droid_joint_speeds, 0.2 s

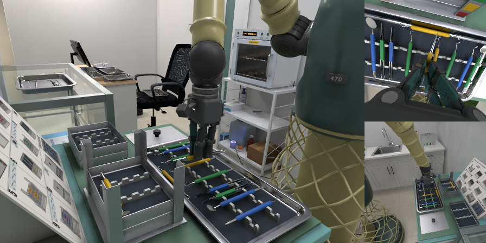R joints 138 12 17 117 -43 -29 61, 667 -155 77, 1 0 -100, -29 -96 -1, 9. Torso joints 660. Camera 1110 223 375, -66 -67 -35, -72 69 3

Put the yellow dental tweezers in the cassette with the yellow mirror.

[0.32, -0.03, -0.03, -0.09, 0.53, -0.28, 0.60, 0.94, 0.004]
